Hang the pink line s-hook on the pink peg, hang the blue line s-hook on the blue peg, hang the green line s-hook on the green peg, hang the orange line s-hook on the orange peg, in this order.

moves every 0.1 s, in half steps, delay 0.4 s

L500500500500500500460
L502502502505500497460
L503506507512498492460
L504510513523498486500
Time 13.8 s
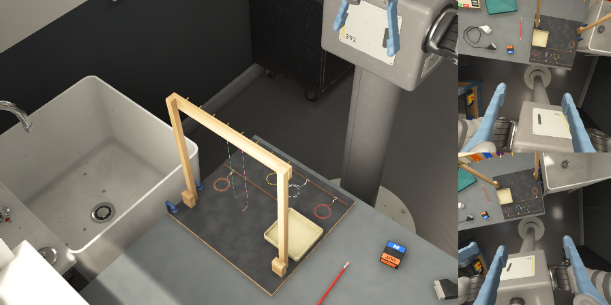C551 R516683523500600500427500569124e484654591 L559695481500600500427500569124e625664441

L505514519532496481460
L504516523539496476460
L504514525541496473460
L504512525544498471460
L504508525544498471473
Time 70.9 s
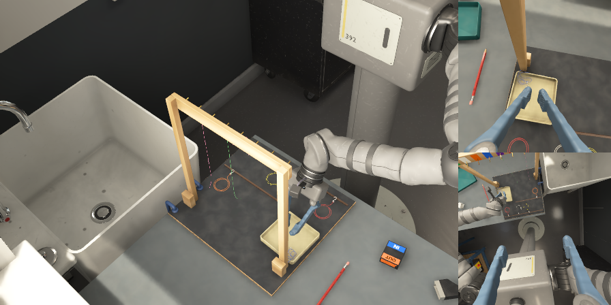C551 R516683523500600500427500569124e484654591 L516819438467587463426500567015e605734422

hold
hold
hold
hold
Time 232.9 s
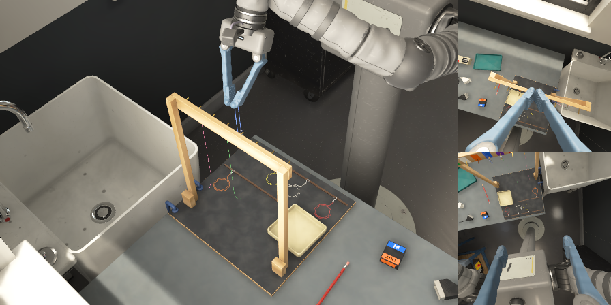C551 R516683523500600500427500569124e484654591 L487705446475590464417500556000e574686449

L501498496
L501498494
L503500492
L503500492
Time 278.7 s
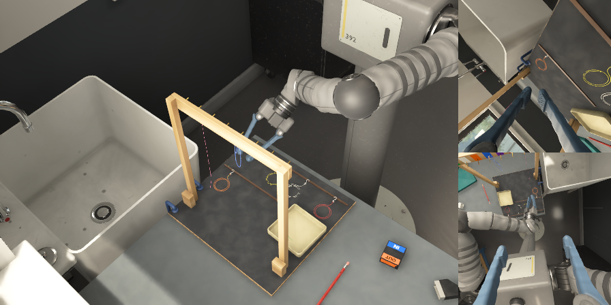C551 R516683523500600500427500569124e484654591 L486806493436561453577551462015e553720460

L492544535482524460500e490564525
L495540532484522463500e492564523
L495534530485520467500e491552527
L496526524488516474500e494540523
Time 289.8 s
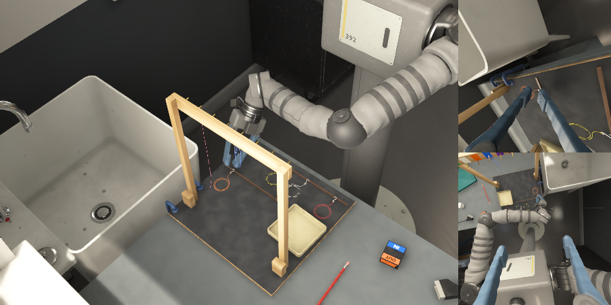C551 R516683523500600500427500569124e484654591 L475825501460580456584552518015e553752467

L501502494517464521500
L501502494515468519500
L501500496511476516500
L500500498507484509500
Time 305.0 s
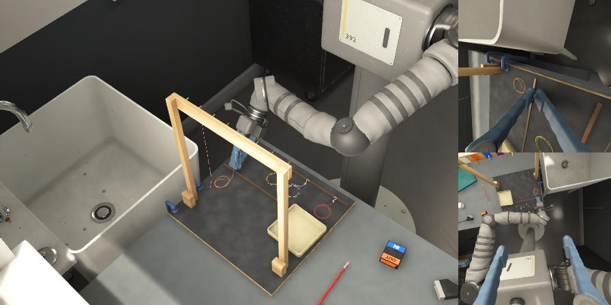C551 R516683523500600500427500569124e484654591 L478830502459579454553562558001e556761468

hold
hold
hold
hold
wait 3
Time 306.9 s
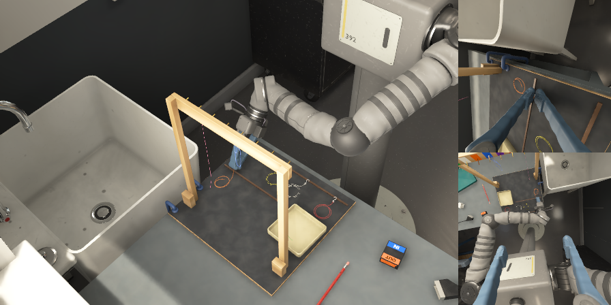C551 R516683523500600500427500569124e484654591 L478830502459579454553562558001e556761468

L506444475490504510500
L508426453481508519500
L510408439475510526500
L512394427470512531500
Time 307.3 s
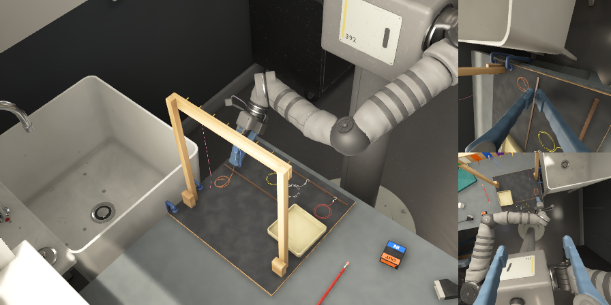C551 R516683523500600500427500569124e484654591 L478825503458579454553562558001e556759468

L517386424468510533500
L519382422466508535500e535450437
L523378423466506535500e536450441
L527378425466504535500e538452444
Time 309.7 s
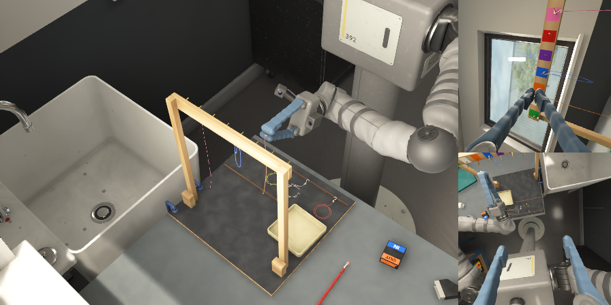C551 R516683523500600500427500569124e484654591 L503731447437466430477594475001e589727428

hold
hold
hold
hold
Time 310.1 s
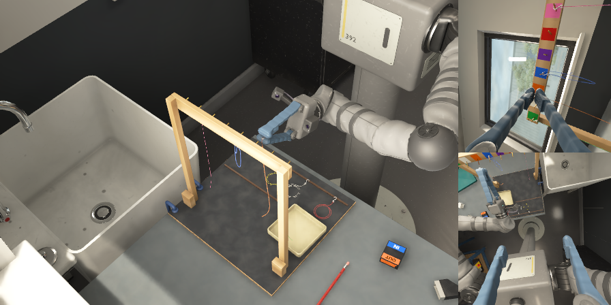C551 R516683523500600500427500569124e484654591 L501731445437466430477594475001e589725428

hold
hold
hold
hold
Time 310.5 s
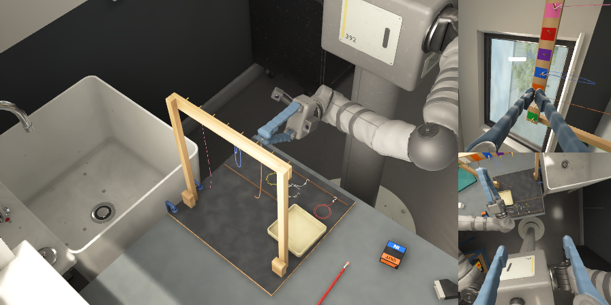C551 R516683523500600500427500569124e484654591 L501731445437466430477594475001e589725428

hold
hold
hold
hold
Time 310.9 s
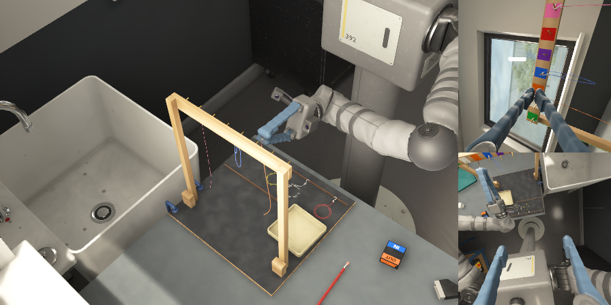C551 R516683523500600500427500569124e484654591 L501731445437466430477594475001e589725428

hold
hold
hold
hold
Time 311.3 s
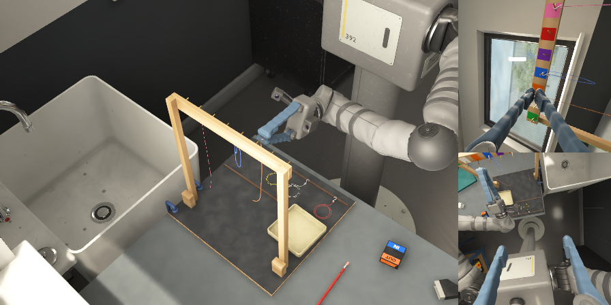C551 R516683523500600500427500569124e484654591 L501731445437466430477594475001e589725428

hold
hold
hold
hold
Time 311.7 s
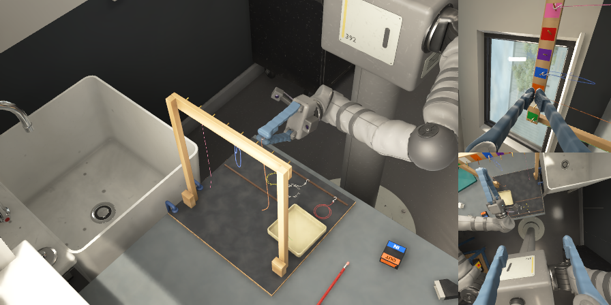C551 R516683523500600500427500569124e484654591 L501731445437466430477594475001e589725428

hold
hold
hold
hold
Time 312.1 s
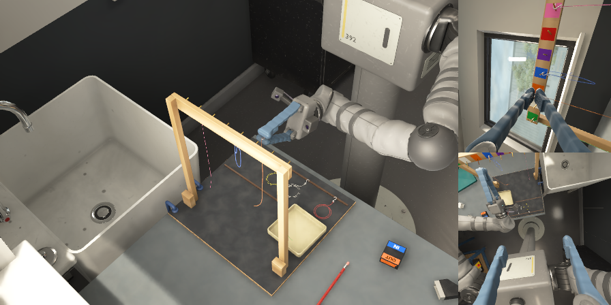C551 R516683523500600500427500569124e484654591 L501731445437466430477594475001e589725428

hold
hold
hold
hold
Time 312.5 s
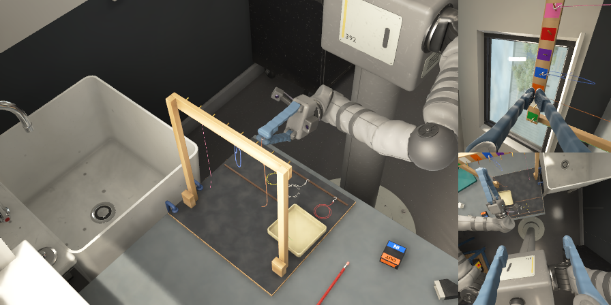C551 R516683523500600500427500569124e484654591 L501731445437466430477594475001e589725428

hold
hold
hold
hold
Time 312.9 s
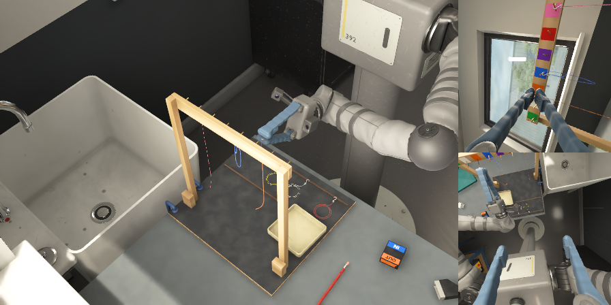C551 R516683523500600500427500569124e484654591 L501731445437466430477594475001e589725428

hold
hold
hold
hold
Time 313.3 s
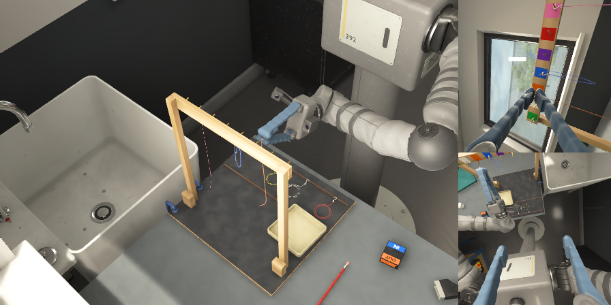C551 R516683523500600500427500569124e484654591 L501731445437466430477594475001e589725428

hold
hold
hold
hold
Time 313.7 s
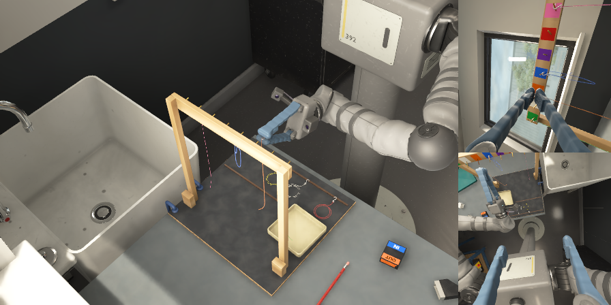C551 R516683523500600500427500569124e484654591 L501731445437466430477594475001e589725428

hold
hold
hold
hold
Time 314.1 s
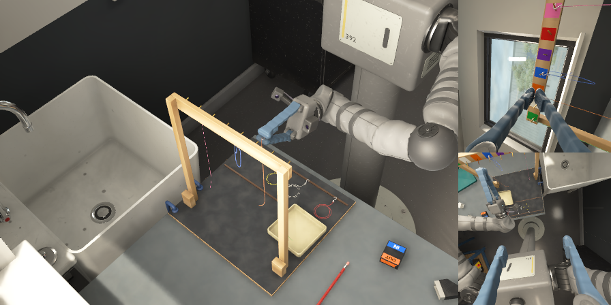C551 R516683523500600500427500569124e484654591 L501731445437466430477594475001e589725428

hold
hold
hold
hold
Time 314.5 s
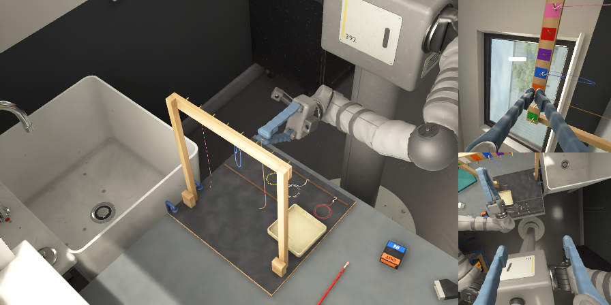C551 R516683523500600500427500569124e484654591 L501731445437466430477594475001e589725428

hold
hold
hold
hold
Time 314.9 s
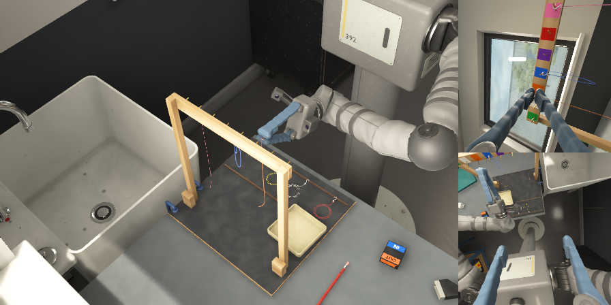C551 R516683523500600500427500569124e484654591 L501731445437466430477594475001e589725428

hold
hold
hold
hold
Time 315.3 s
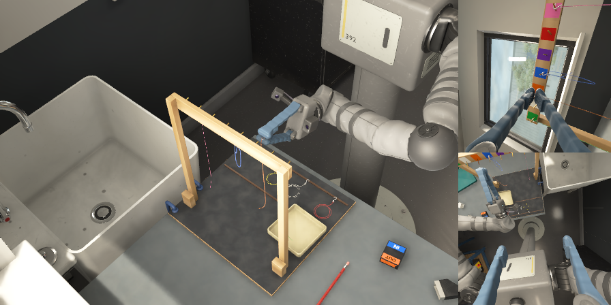C551 R516683523500600500427500569124e484654591 L501731445437466430477594475001e589725428

hold
hold
hold
hold
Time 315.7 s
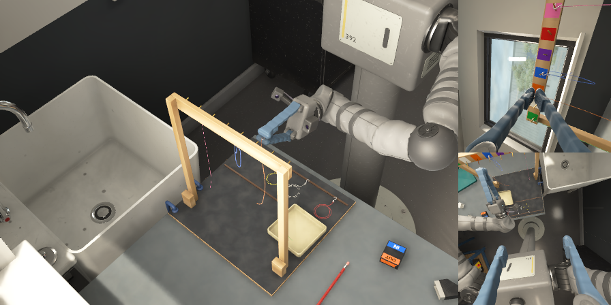C551 R516683523500600500427500569124e484654591 L501731445437466430477594475001e589725428

hold
hold
hold
hold
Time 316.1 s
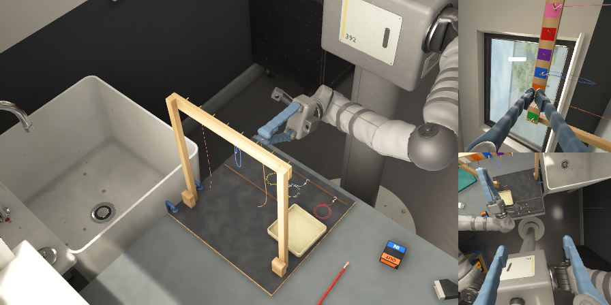C551 R516683523500600500427500569124e484654591 L501731445437466430477594475001e589725428

hold
hold
hold
hold
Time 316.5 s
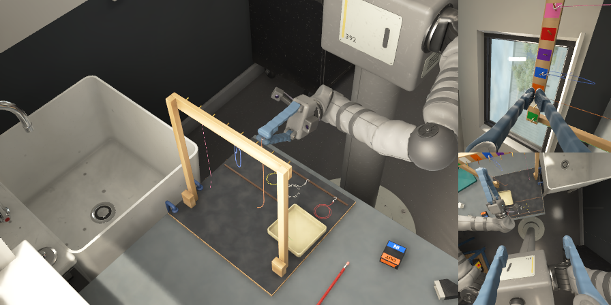C551 R516683523500600500427500569124e484654591 L501731445437466430477594475001e589725428

hold
hold
hold
hold
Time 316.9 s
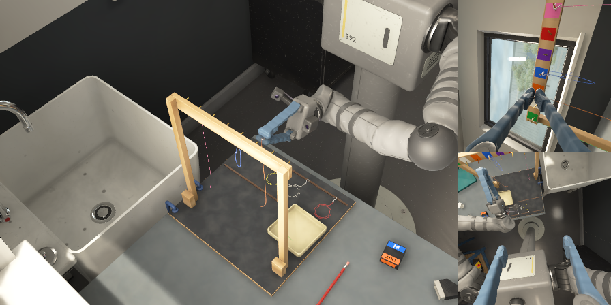C551 R516683523500600500427500569124e484654591 L501731445437466430477594475001e589725428

hold
hold
hold
hold
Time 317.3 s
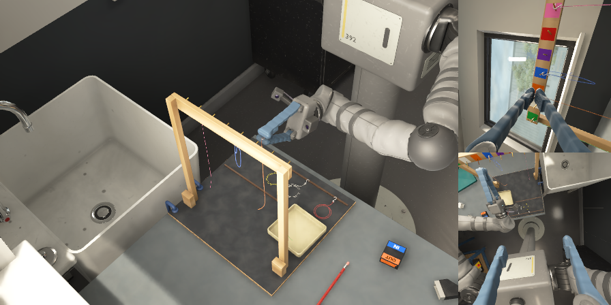C551 R516683523500600500427500569124e484654591 L501731445437466430477594475001e589725428

hold
hold
hold
hold
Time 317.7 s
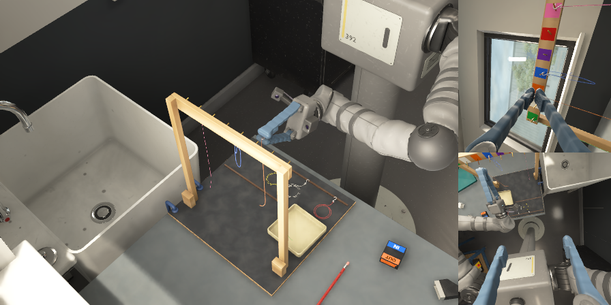C551 R516683523500600500427500569124e484654591 L501731445437466430477594475001e589725428

hold
hold
hold
hold
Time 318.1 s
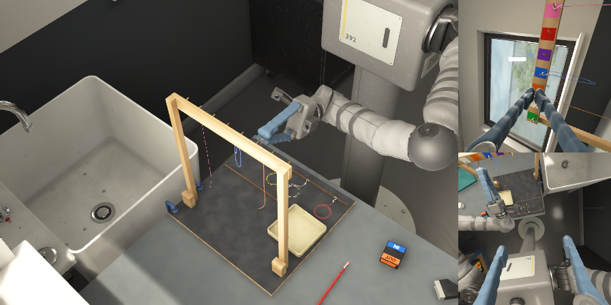C551 R516683523500600500427500569124e484654591 L501731445437466430477594475001e589725428

hold
hold
hold
hold
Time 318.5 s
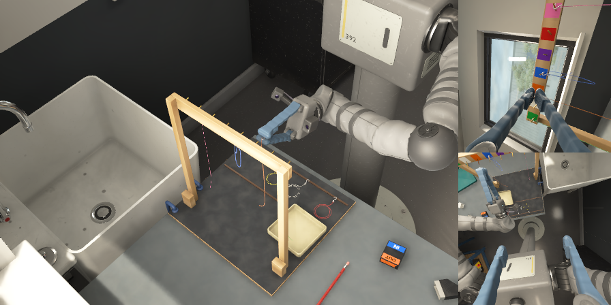C551 R516683523500600500427500569124e484654591 L501731445437466430477594475001e589725428

hold
hold
hold
hold
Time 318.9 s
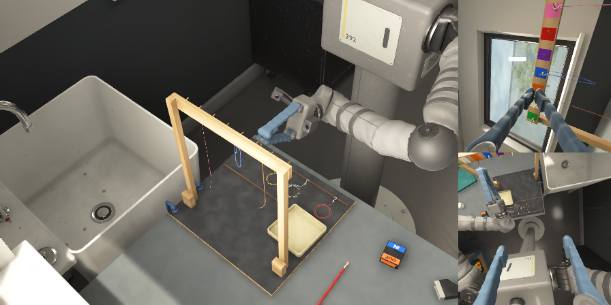C551 R516683523500600500427500569124e484654591 L501731445437466430477594475001e589725428

hold
hold
hold
hold
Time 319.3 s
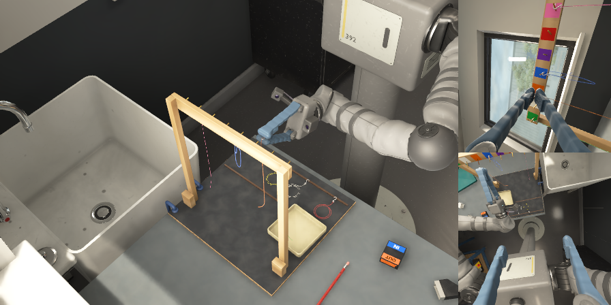C551 R516683523500600500427500569124e484654591 L501731445437466430477594475001e589725428

hold
hold
hold
hold
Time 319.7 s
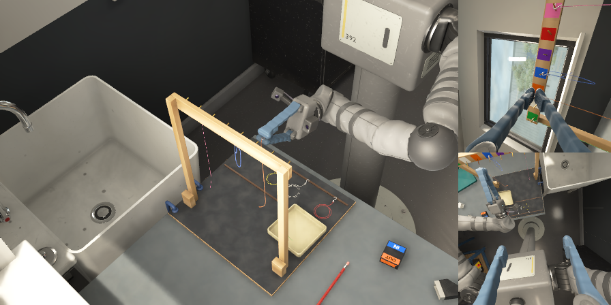C551 R516683523500600500427500569124e484654591 L501731445437466430477594475001e589725428

hold
hold
hold
hold
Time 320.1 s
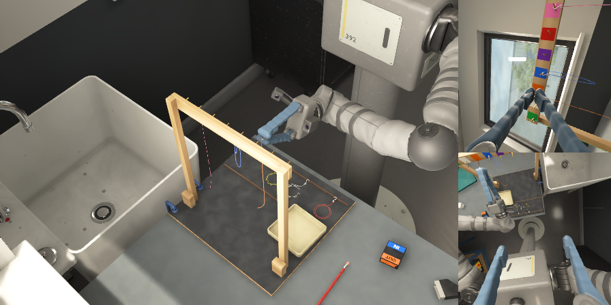C551 R516683523500600500427500569124e484654591 L501731445437466430477594475001e589725428

hold
hold
hold
hold
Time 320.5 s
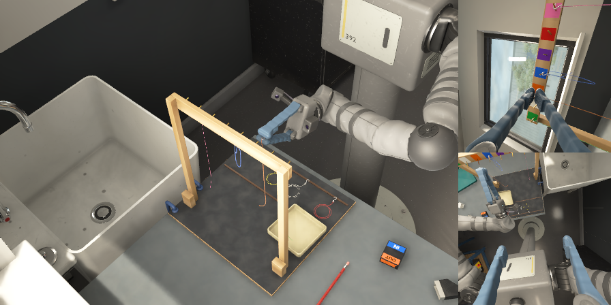C551 R516683523500600500427500569124e484654591 L501731445437466430477594475001e589725428

hold
hold
hold
hold
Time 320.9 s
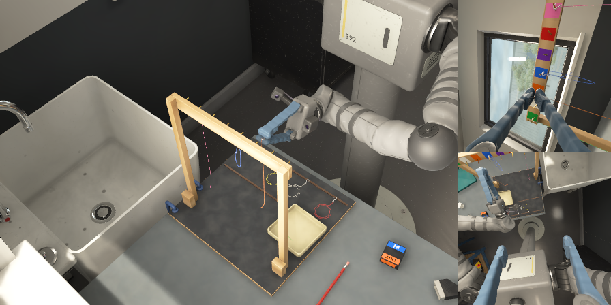C551 R516683523500600500427500569124e484654591 L501731445437466430477594475001e589725428

hold
hold
hold
hold
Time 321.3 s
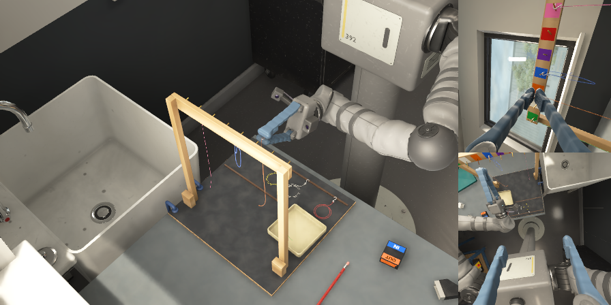C551 R516683523500600500427500569124e484654591 L501731445437466430477594475001e589725428

hold
hold
hold
L495498495
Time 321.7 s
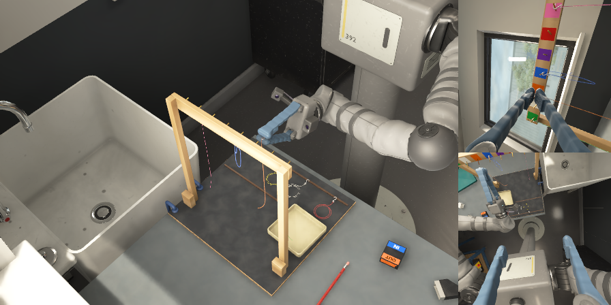C551 R516683523500600500427500569124e484654591 L501731445437466430477594475001e589725428

L491498492
L490498490
L490500490
hold
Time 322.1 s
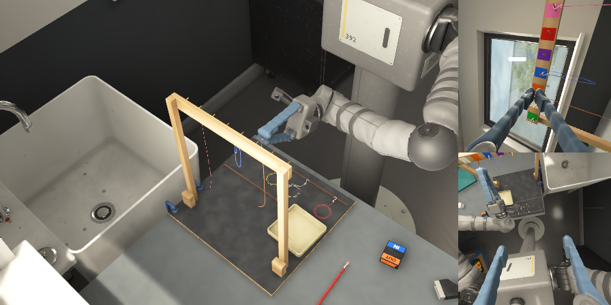C551 R516683523500600500427500569124e484654591 L501731445437466430477594475001e589725428

L495500495
L495500495
hold
L497502495
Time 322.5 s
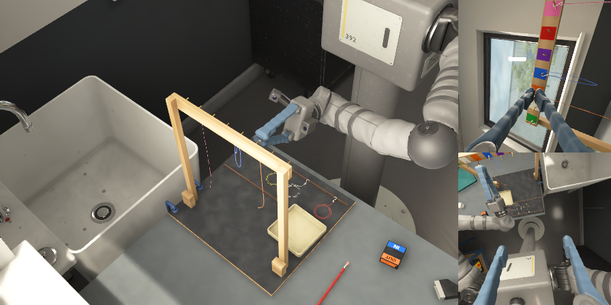C551 R516683523500600500427500569124e484654591 L499731444437466430477594475001e589723428

L497502495
hold
hold
hold
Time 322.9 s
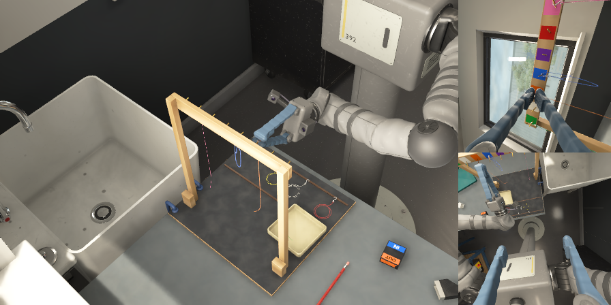C551 R516683523500600500427500569124e484654591 L499731443437466430477594475001e589723428

hold
hold
hold
hold
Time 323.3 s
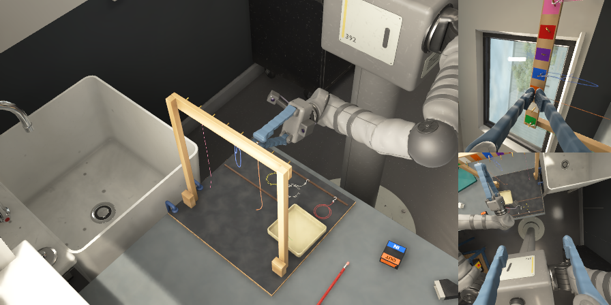C551 R516683523500600500427500569124e484654591 L498731443437466430477594475001e589722428

hold
hold
hold
hold
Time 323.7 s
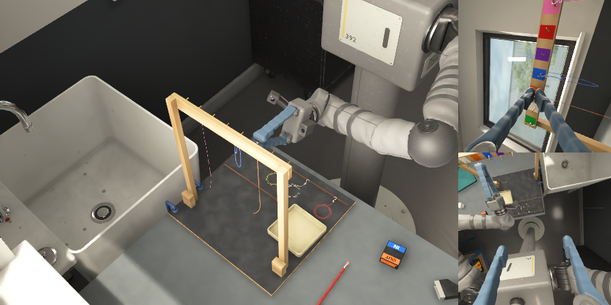C551 R516683523500600500427500569124e484654591 L498731443437466430477594475001e589722428

hold
hold
hold
hold
